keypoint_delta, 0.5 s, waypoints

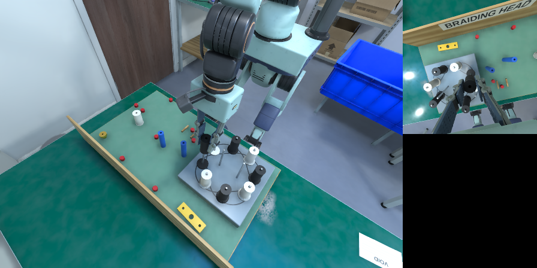R 37 414 283, -5 100 -8, -79 0 61, 29. Base. Camera 589, 5 80 60, 100 -6 0

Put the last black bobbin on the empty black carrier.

R501522500473501519519500483 B500500500
